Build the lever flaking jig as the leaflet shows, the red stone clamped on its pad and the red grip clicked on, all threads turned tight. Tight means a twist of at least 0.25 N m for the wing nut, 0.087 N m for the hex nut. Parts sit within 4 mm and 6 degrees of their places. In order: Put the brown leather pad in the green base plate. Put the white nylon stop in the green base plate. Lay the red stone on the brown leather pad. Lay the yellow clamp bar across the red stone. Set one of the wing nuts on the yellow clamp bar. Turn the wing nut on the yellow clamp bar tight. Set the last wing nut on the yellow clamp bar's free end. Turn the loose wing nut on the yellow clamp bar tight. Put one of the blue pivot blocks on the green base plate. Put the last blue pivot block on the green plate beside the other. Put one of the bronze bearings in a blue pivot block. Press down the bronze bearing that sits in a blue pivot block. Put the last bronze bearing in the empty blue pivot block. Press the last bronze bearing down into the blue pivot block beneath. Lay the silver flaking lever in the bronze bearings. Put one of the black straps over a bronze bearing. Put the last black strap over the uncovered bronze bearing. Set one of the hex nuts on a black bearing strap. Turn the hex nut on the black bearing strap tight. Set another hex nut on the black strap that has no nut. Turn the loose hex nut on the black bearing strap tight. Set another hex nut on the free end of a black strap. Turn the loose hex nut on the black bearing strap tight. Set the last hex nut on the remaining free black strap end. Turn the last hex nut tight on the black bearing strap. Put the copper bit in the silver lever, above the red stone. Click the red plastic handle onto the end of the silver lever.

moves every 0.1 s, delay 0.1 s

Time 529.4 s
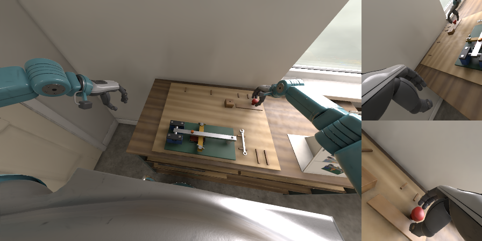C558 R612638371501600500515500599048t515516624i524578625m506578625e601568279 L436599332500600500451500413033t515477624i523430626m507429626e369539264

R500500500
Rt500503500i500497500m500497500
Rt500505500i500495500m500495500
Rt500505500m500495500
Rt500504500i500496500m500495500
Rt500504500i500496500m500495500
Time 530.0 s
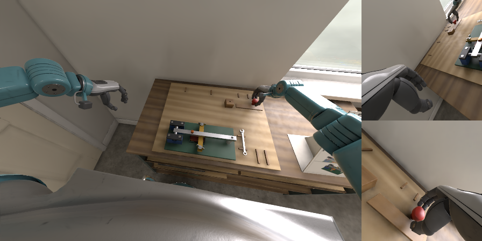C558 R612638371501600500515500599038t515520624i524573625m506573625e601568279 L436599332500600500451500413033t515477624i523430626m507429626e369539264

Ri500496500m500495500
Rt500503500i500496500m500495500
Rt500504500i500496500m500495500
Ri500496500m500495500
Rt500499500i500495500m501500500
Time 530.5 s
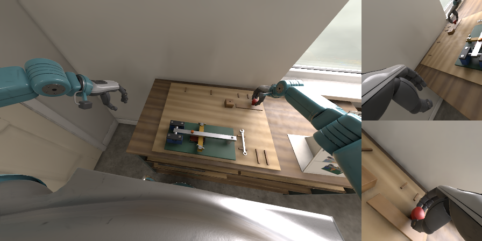C558 R612638371501600500515500599028t515524624i524567625m506566626e601568279 L436599332500600500451500413033t515477624i523430626m507429626e369539264

Rt500505499i499499500m500498499
Rt501514497i499496499m500494498
Rt502520495i499494498m499491497
Rt501515496i499494498m500493497
Rt501515497i499492498m500492497
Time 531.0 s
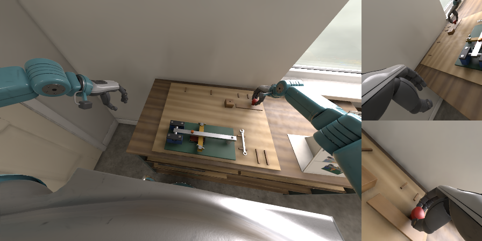C558 R612638371501600500515500599026t516526624i524567625m506566625e601568279 L436599332500600500451500413033t515477624i523430626m507429626e369539264

hold
Rt501515496m500491497
Rt501516496
Rt501517496
Ri499492498m499491497
R500498500t501518495
R500493500i499491498
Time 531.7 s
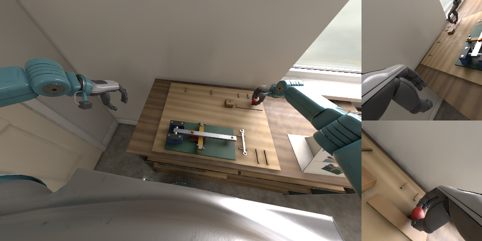C558 R612638371500600500515500599025t516525624i524566625m506565625e601568279 L436599332500600500451500413033t515477624i523430626m507429626e369539264

R500484500
R501475500t501519494i498491497m500490496
R499465499
R497456496500499500500i498490497e523479489
R489459486500498500500t502520494e528480482
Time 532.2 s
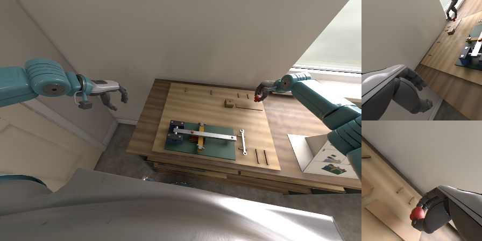C558 R612626371501600500515500599025t515526624i524566625m506565625e609561275 L436599332500600500451500413033t515477624i523430626m507429626e369539264

R478475472500497501500m500489496
R469490462500496501500
R466497459499495500500
R465500458499494500500
R465501458499494501500
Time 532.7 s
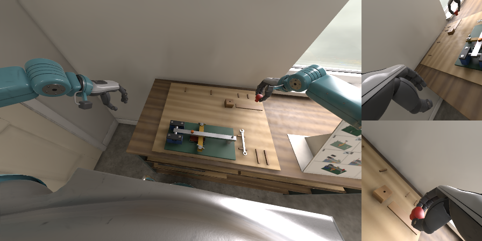C558 R601616357501600500510500600025t515526624i524566625m507565625e621558264 L436599332500600500451500413033t515477624i523430626m507429626e369539264

R465501458500495501500
R465501458500495501500e510498481
R465501458499495500500
R465500458499494500500
R465500458499494501500 L500500500
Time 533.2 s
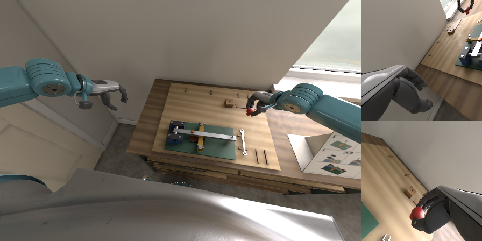C558 R583616335501600501500499600025t515526624i524566625m507565625e627558252 L436599332500600500451500413033t515477624i523430626m507429626e369539264

R465500459499495501500
R467501461499495500500
R470501464500495500500
R477503472
R485505482499498500500
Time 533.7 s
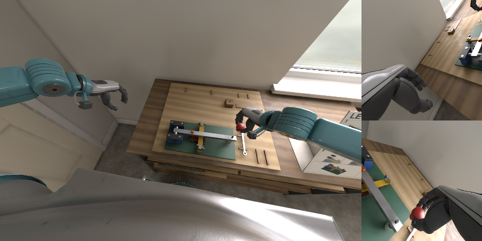C558 R564616312501600501490499600025t516526624i524566625m507565625e628562247 L436599332500600500451500413033t515477624i523430626m507429626e369539264

R492505491e499501502
R497503497
hold
R500500500
hold
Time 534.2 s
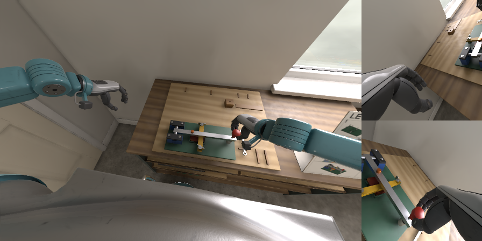C558 R561618308501600500489500599025t516526624i524566625m507565625e627563248 L436600332500600500451500413033t515477624i523430626m507429626e369539265

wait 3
R500501500
R500504500
R500506500
R500506500501499500500
R500506500
R500506500
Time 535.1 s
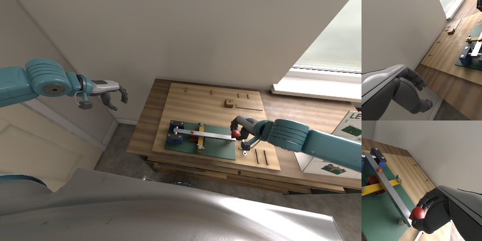C558 R561620308501600500488500599025t516526624i524566625m507565625e627564247 L436600332500600500451500413033t515477624i523430626m507429626e369539265

R500506501
R500500500
hold
hold
hold
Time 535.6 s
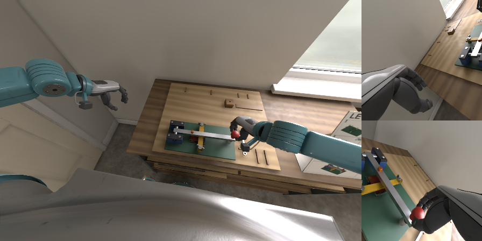C558 R561621308501600501488500599025t515525624i524566625m507565625e627564247 L436600332500600500451500413033t515477624i523430626m507429626e369539264

hold
hold
R500498501
R500496501
R500496500
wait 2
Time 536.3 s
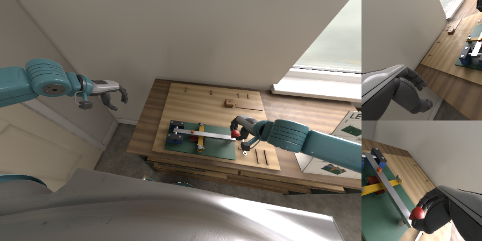C558 R561620308501600501488500599025t515525624i524566625m507565625e627563247 L436600332500600500451500413033t515477624i523430626m507429626e369539265

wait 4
R500501500
R500503501501501500500
R500505500501501501500
R501506500
R501507500501500500500
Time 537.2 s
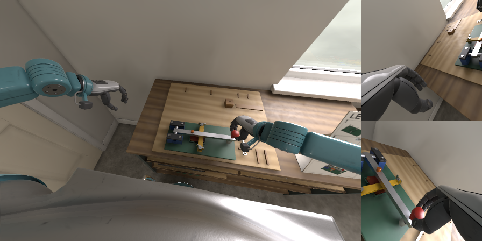C558 R561621309500600502489498599025t515525624i524566625m507565625e627564247 L436600332500600500451500413033t515477624i523430626m507429626e369539264

R500507500
R499506500
R500504500t503521494m499490496
R500503500
R500500500
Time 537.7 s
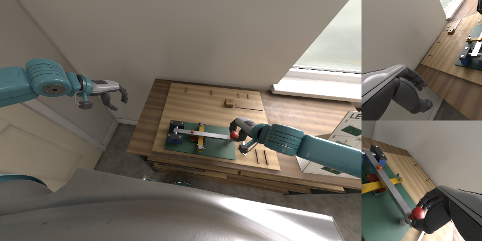C557 R561624309500600503489497599025t516525624i524566625m506565625e627565246 L436600332500600500451500413033t515477624i523430626m507429626e369539265

hold
hold
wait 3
R500502500t502525492i499489496m500488495
R500503500t503534487i498484495m499484493
R500504499t503535486i498483494m499483492
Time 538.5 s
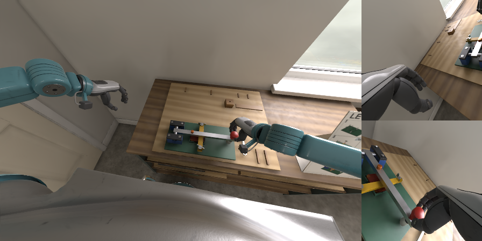C557 R561623309500600502489498599025t516526624i524566625m506565625e627565246 L436600332500600500451500413033t515477624i523430626m507429626e369539265

R500505500t504535486
R501506500
R501507500
R501508500
R500509500
hold
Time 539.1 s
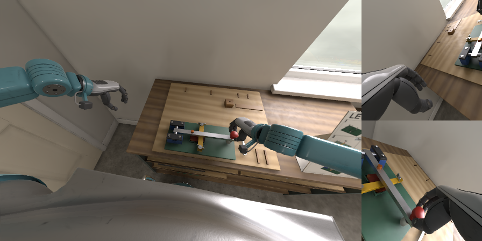C557 R561624309500600503489497599024t516526624i525566625m505564625e627566246 L436600332500600501451501413033t515477624i523430626m507429626e370539265

hold
R501509500
R501510500
R501511500
R501511500
